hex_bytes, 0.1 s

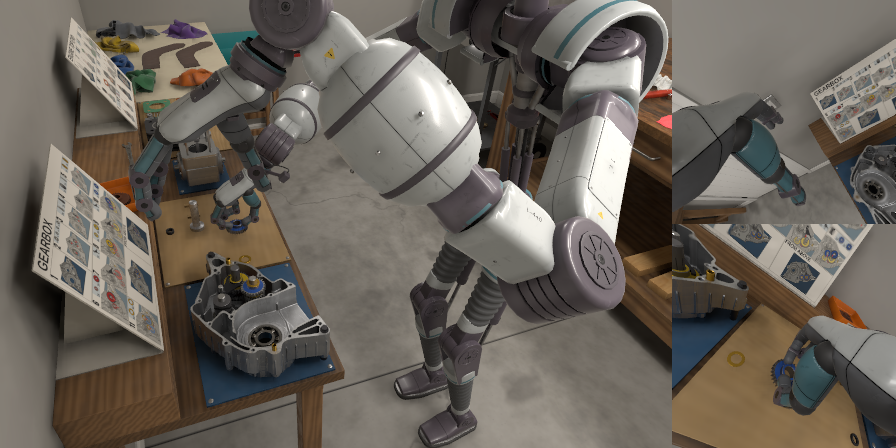R -245 849 1075, -2 100 -1, -94 -2 -34, 11, tips 24 35 133, 26 79 135, 9 56 78. L -156 373 548, 0 100 0, 94 0 35, 119, tips 22 14 152, 30 -130 154, 6 -130 154. Base. Camera 895, 2 61 79, 100 -3 0

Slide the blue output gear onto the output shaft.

80A7FF71D800800800FFF80D81B7F580D7E77F4800800800800800800800800800000800800800800800800800800800800800800
